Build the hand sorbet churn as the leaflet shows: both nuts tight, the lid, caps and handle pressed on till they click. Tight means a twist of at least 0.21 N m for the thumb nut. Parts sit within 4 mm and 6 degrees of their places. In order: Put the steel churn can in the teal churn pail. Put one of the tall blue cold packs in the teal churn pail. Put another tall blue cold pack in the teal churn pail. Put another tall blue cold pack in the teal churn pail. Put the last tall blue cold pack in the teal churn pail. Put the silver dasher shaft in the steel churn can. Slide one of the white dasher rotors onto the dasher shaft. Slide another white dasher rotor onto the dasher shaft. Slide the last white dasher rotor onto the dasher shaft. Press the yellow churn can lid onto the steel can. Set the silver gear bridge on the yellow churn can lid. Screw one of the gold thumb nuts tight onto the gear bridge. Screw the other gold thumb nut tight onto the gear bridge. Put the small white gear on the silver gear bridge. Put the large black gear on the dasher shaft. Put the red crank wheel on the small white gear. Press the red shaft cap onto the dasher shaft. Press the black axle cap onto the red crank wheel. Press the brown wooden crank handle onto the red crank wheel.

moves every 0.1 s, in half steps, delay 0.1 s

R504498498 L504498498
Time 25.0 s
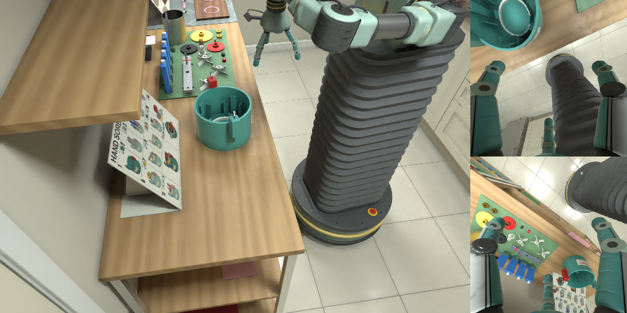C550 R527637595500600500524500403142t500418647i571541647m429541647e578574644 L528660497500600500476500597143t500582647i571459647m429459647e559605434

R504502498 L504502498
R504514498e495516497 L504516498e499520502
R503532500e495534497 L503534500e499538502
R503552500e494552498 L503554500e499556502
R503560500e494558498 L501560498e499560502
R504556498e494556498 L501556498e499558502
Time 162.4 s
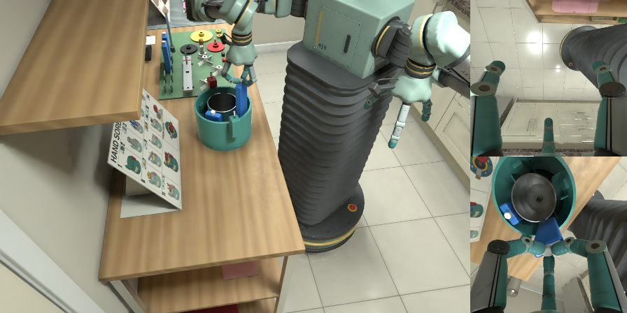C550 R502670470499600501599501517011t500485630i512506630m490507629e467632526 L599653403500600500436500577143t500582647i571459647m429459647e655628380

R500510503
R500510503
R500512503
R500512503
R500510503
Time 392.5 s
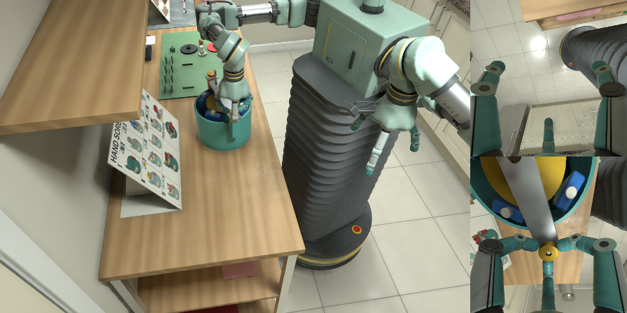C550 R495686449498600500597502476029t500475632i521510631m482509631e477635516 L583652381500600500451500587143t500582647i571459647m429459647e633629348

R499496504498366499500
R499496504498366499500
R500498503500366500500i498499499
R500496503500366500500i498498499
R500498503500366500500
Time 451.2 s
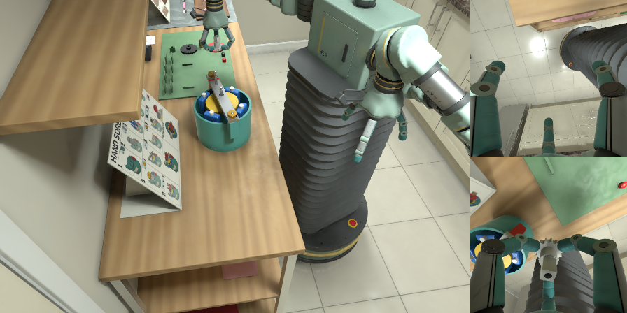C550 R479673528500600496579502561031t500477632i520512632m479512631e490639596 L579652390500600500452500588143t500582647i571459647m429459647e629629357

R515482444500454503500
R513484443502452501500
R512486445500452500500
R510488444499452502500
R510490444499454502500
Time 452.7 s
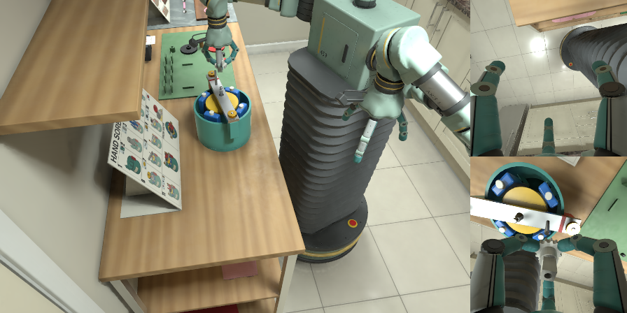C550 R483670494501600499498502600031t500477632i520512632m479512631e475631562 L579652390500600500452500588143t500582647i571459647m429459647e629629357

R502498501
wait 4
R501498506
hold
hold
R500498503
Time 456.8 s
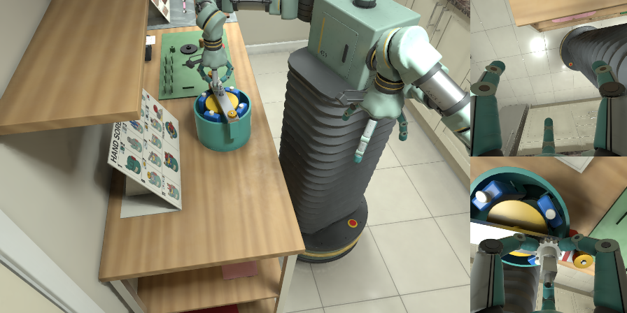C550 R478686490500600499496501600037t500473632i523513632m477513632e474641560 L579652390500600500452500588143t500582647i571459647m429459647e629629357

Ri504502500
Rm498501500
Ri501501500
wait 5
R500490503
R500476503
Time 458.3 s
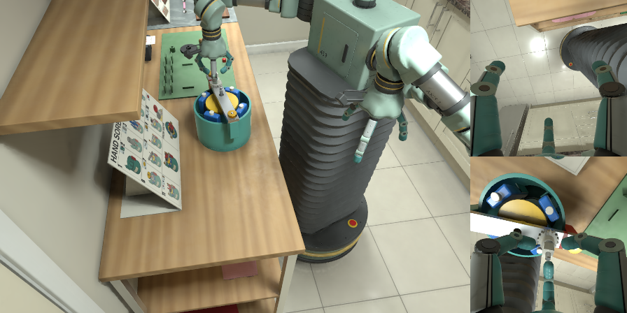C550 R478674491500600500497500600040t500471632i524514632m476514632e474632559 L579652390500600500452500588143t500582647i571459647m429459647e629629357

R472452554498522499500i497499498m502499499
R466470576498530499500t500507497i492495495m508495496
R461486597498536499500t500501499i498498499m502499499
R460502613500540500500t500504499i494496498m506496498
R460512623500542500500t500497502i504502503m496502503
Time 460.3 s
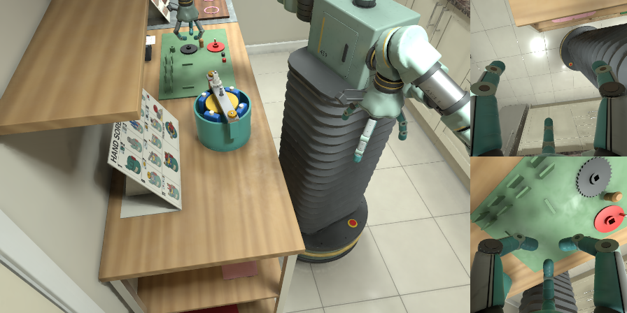C550 R445693585501600499587500550036t500474632i522513633m477513633e508639615 L579652391500600500452500588143t500582647i571459647m429459647e629629357

R470554616502536501500
R472558613502534501500
R473560608502534501500
R475560598502530501500
R481558582502526501500
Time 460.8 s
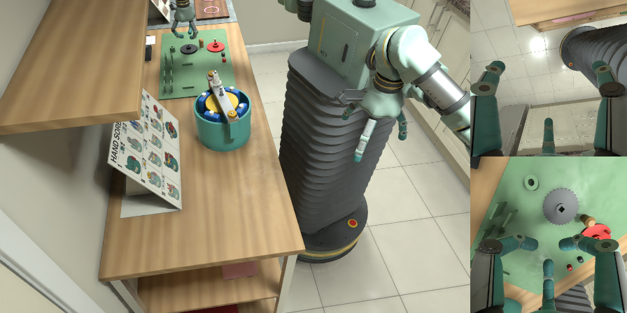C550 R438706610501600499597499525036t500474632i522513633m477513633e508641615 L579652391500600500452500588143t500582647i571459647m429459647e629629357

R486550561502518501500
R492540543502514501500
R494526525
hold
hold
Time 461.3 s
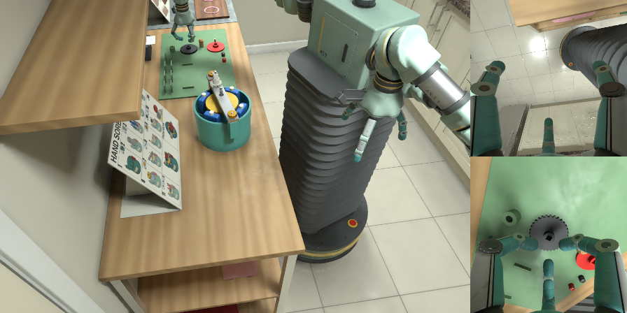C550 R435716622501600500599499513036t500474632i522513633m477513633e503645610 L579652391500600500452500588143t500582647i571459647m429459647e629629357

R503496500
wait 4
R505496496
R505494496
hold
hold
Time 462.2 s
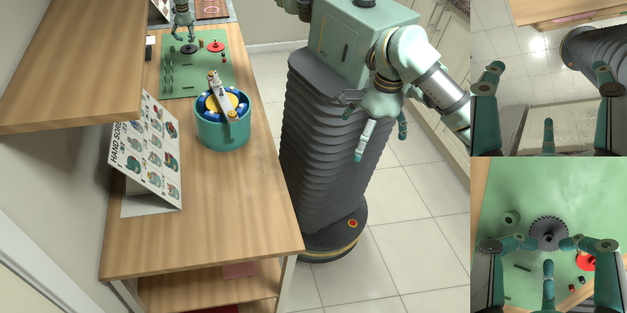C550 R435716622501600500599499513036t500474632i522513633m477513633e503645610 L579652391500600500452500588143t500582647i571459647m429459647e629629357

hold
hold
R502512497500502503500
R502528497
R504544498
R503548500
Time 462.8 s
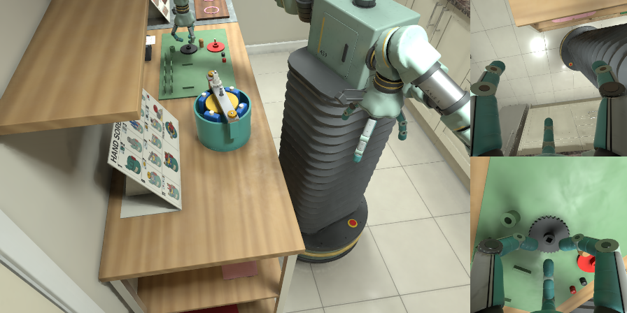C550 R435719621500600500599500513036t500474632i522513633m477513633e503646610 L579652391500600500452500588143t500582647i571459647m429459647e629629357

R503542500
R503532500
R503516500
hold
hold
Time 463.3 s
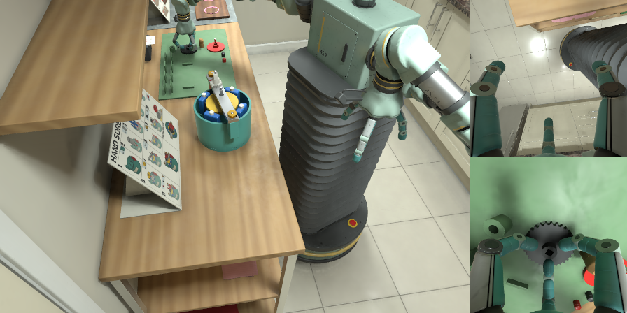C550 R435727621500600500599500512036t500474632i522513633m477513633e502649609 L579652391500600500452500588143t500582647i571459647m429459647e629629357

Rt500505500i496498500m504498500
Rt500512500i490494500m510494500
Rt500506498i493496496m507496496
Rt500501500i498499500m502499500
Rt500501498i495497497m506497497
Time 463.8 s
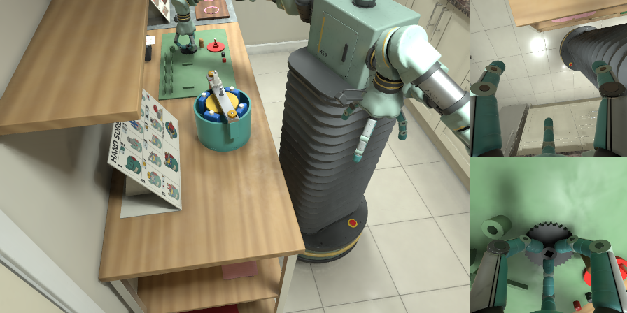C550 R435727621500600500599500513022t500481632i516510632m483509632e502649609 L579652391500600500452500588143t500582647i571459647m429459647e629629357

Rt500510494i484491490m516491490
Rt500517488i476486479m524486479
Rt500518487i475486477m524486477
hold
hold
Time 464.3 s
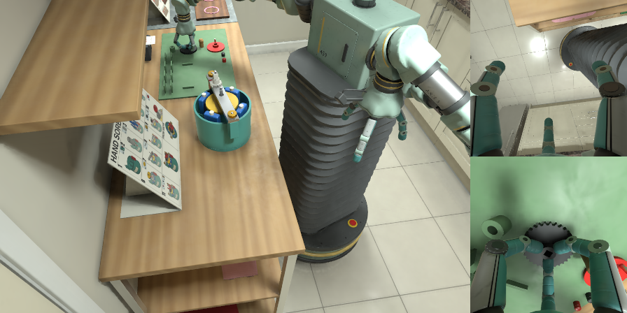C550 R435727621500600500599500513018t500482631i514509631m485508631e502649609 L579652391500600500452500588143t500582647i571459647m429459647e629629357

Ri476486477
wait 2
R502480497
R505464493
R512448476503500500500
R522442454502500497500
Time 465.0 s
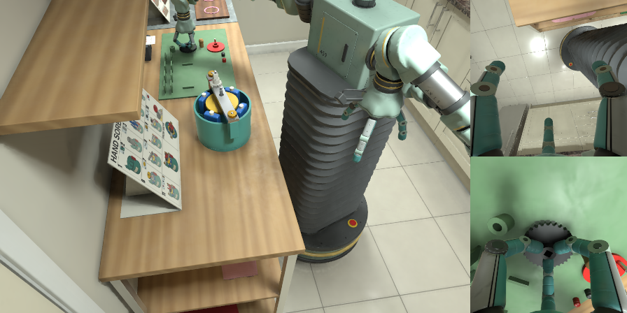C550 R435723620500600501599500513018t500482631i514509632m485508631e504647610 L579652391500600500452500588143t500582647i571459647m429459647e629629357

R535438429503498495500
R548438411505498493500
R557442398506496492500
R564446391507496490500
R568450386507496490500
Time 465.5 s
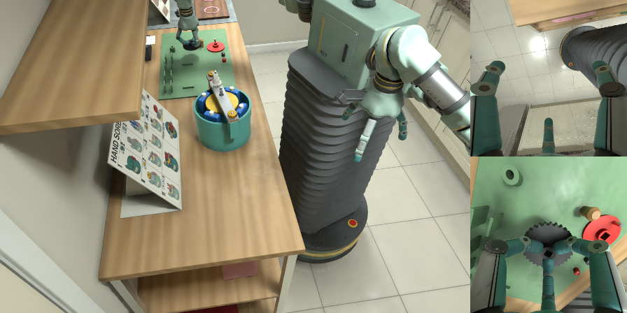C550 R445711602504600505599495514018t500482631i514509632m485508631e511642616 L579652391500600500452500588143t500582647i571459647m429459647e629629357

R569454385505496489500
R572456384504496491500
R572458384504496491500
R572456384503496492500
R569458385503496492500
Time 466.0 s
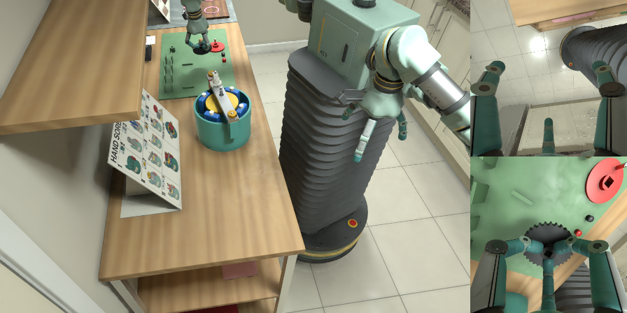C550 R461702578510599510598489517018t500482631i514509631m485508631e510641616 L579652391500600500452500588143t500582647i571459647m429459647e629629357

R567456383502496494500
R567456383501496496500e450500463
R565454382500494497500e444496454
R564454384500494497500
R563452383500494497500
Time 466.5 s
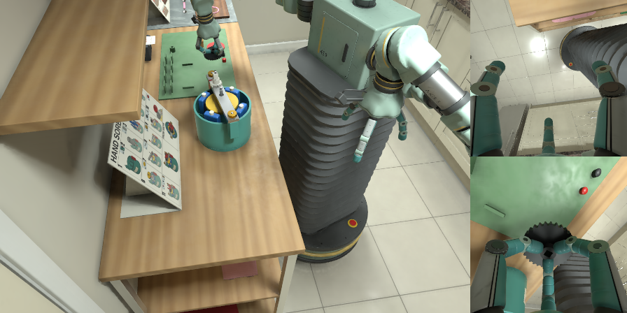C550 R474694555511599511597487520018t500482631i514509631m485508631e503641610 L579652391500600500452500588143t500582647i571459647m429459647e629629357

R560452383498494499500
R557450381497494500500
R555450380496494502500
R552450380495494504500
R551452379497494505500i476485476m525487477
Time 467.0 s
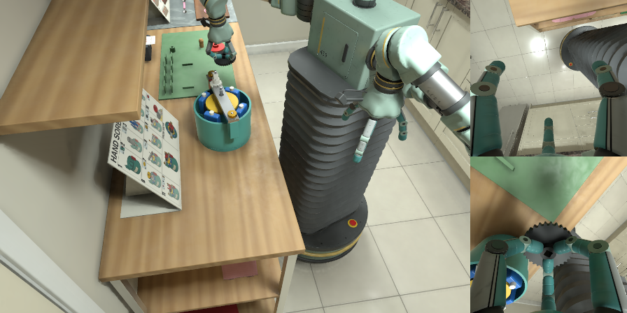C550 R487682526510599510596488525018t500482631i514509631m485508631e485640589 L579652390500600500452500588143t500582647i571459647m429459647e629629357

R546454378495494507500
R541456375494494508500
R534460372493494507500
R526466369491494509500
R515476371491492509500
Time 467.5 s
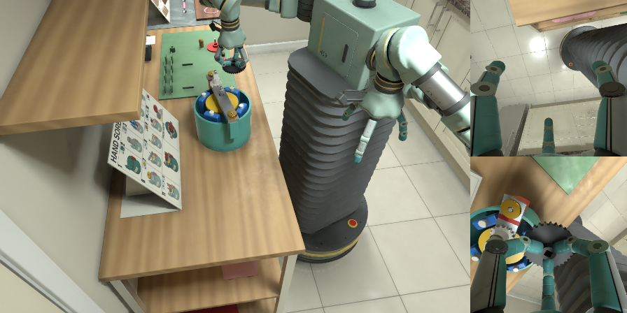C550 R496674499504600507595494530018t500482631i514509631m485508631e474637559 L579652390500600500452500588143t500582647i571459647m429459647e629629357

R504486373491492509500
R493498388494494505500
R489506404494496505500
R488510430
R490510451496498502500
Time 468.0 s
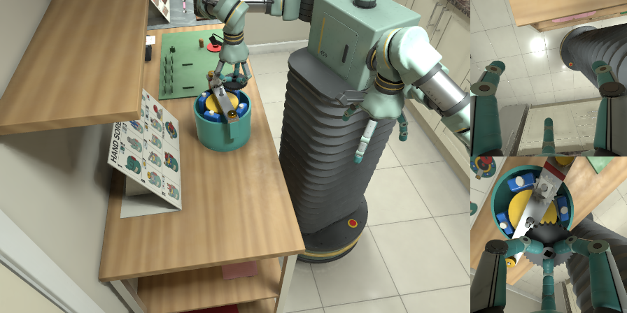C550 R495673474499600503594500534018t500482631i514509631m485508631e473635536 L579653390500600500452500588143t500582647i571459647m429459647e629629357

R494504474
R499500492497498500500
R502498501
R502498504
hold
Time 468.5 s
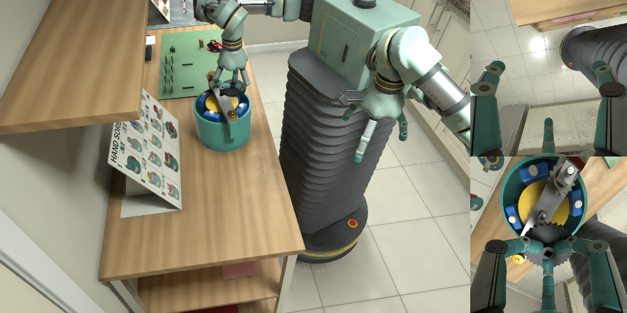C550 R494674471499600501594501535018t500482631i514509631m485508631e473635533 L579652390500600500452500588143t500582647i571459647m429459647e629629357

hold
hold
R501498506
R500498507
hold
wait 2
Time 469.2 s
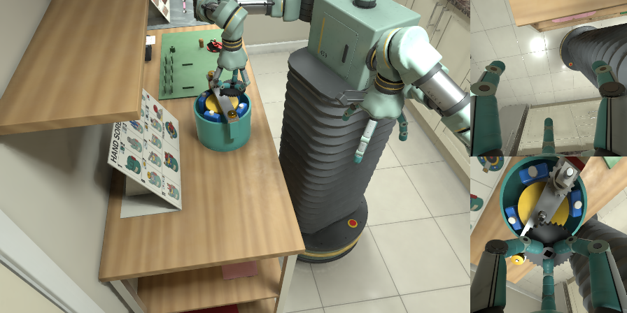C550 R494675471499600501594501535018t500482631i514509631m485508631e473635534 L579652390500600500452500588143t500582647i571459647m429459647e629629357

R488498511500504500500
R473500518500508500500
R458500525500510500500
R454500527498510499500
R458500525498510499500
R469500520500508500500
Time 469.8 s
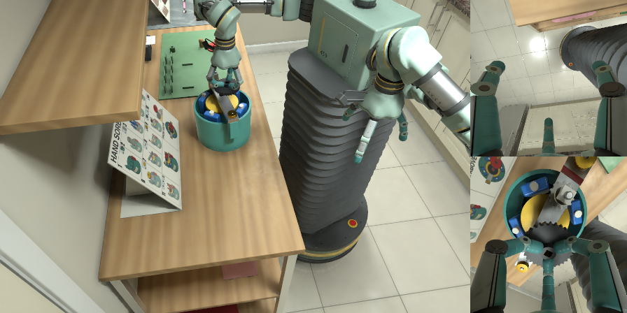C550 R488675474499600502595500530018t500482631i514509631m485508631e473635539 L579652390500600500452500588143t500582647i571459647m429459647e629629357

R484502513
R493504507
R499506504
R500508503
R500508503
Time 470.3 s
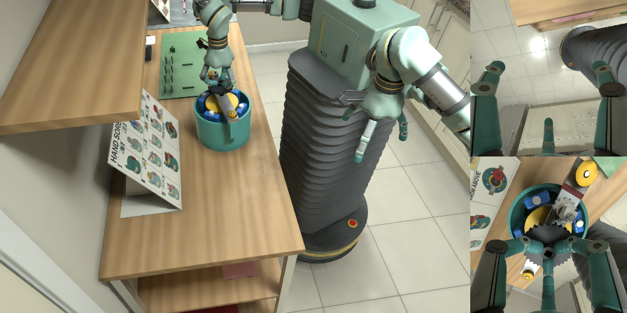C550 R484676476499600502596500527018t500482631i514509631m485508631e473636542 L579652390500600500452500588143t500582647i571459647m429459647e629629357

R500508503
R502506504
R502506504
R503506502
R502508501
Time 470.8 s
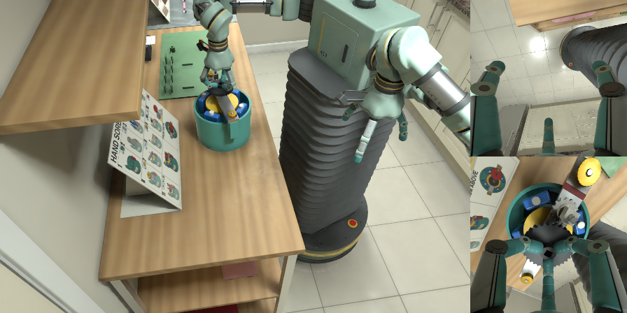C550 R484678476499600502596500527018t500482631i514509631m485508631e473637542 L579652390500600500452500588143t500582647i571459647m429459647e629629357

hold
hold
hold
hold
R502506504
R502514501i476484476m525488478e500522500
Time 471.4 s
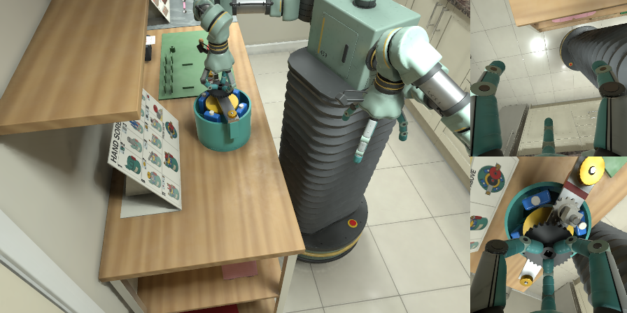C550 R484680476499600502596500527018t500482631i514509631m485508631e472638542 L579652390500600500452500588143t500582647i571459647m429459647e629629357

R502518501498494499500
R502516501498488499500
R500512503500486500500
R502510504500490500500
R502506504500494500500
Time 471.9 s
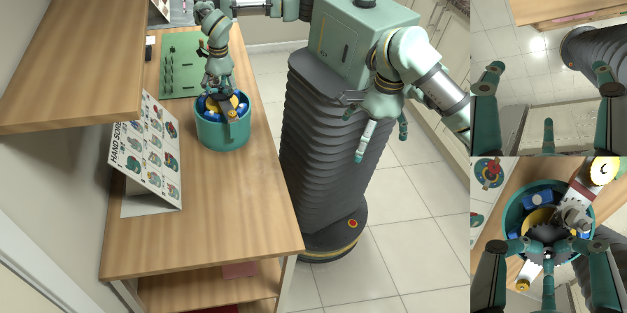C550 R484683476499600501594500533018t500482631i515508632m486508631e473641542 L579652390500600500452500588143t500582647i571459647m429459647e629629357

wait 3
Rt500509494i486491489m514493490
Rt500500499i499500500m501500500
Rt500498500i501501500m499501500
Rt500497500i502502500m498501500
Rt500497500i503502500m497502500
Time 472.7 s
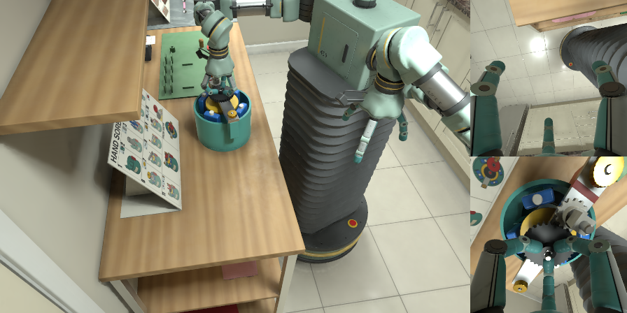C550 R484684476500600501594500534021t500480631i516509632m485509632e473642543 L579652390500600500452500588143t500582647i571459647m429459647e629629357

Rt500496500i504503500m495503500
Rt500497501
hold
Rm499501501
hold
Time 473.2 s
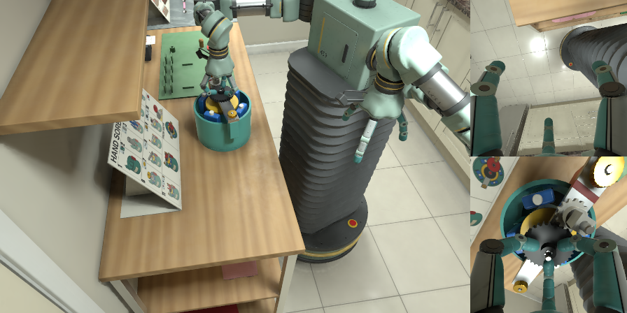C550 R484684476500600501594500534032t500476632i521512632m480512633e473642543 L579652390500600500452500588143t500582647i571459647m429459647e629629357

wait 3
Rm499500500
R500490503
R500476503
R500456503
R502438504497500500500
R501432508497502500500t500497500i503502500m497502500
R499436519
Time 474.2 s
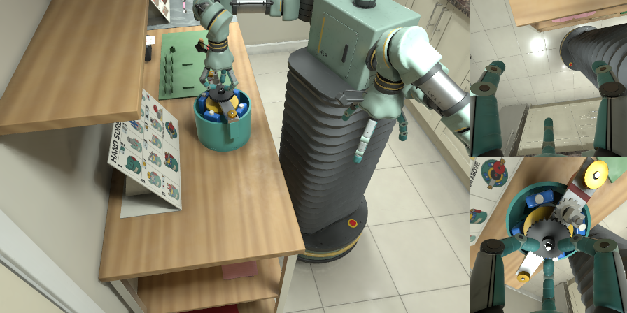C550 R484677476499600501594500534032t500476632i521512632m479512633e473637542 L579652390500600500452500588143t500582647i571459647m429459647e629629357

R498448538498506499500
R496462561498508499500
R494476586498512499500
R489490610500514500500
R489500624500518500500
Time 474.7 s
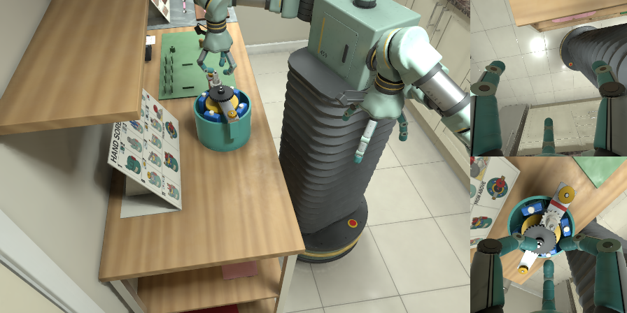C550 R483668487500600499596500529039t500473632i524514632m476514633e473631551 L579653390500600500452500588143t500582647i571459647m429459647e629629357

R489510631500518500500
R490518632500518500500
R490524632502518501500
R492526634503518500500
R490528632501520498500
